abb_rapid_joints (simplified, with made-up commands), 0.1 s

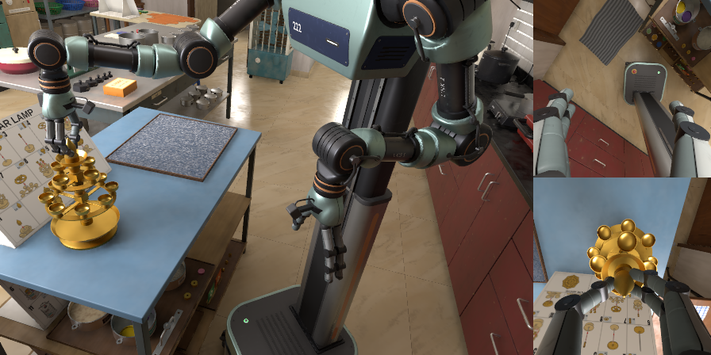R joints 43 0 56 0 -99 -58, 630 -240 1057, 0 -1 -100, 53 85 0, 16, tips 0 -17 145, 12 18 146, -12 15 146. L joints -41 -1 140 -1 -99 89, 204 236 1016, 0 0 -100, -1 -100 0, 126, tips 0 75 145, 12 -74 147, -12 -74 147. Torso joints 940. Base. Camera 570 646 1526, -41 -73 -55, -90 43 10
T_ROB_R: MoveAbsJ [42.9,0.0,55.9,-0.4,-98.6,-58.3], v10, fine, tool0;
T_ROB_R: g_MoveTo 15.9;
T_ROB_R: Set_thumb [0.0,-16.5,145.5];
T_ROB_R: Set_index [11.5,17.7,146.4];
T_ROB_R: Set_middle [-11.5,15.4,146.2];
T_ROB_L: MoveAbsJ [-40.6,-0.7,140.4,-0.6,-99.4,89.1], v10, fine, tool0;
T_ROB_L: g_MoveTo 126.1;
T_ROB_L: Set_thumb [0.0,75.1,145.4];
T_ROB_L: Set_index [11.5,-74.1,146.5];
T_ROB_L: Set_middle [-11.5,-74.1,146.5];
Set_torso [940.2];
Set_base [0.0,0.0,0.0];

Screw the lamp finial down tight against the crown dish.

T_ROB_R: MoveAbsJ [42.8,-0.2,56.2,-0.5,-99.0,-30.7], v20, fine, tool0;
T_ROB_R: g_MoveTo 1.3;
T_ROB_R: Set_thumb [0.0,-2.8,139.8];
T_ROB_R: Set_index [11.5,6.4,142.6];
T_ROB_R: Set_middle [-11.5,7.5,143.5];
T_ROB_L: MoveAbsJ [-40.7,-0.5,140.4,-0.4,-99.3,89.2], v10, fine, tool0;
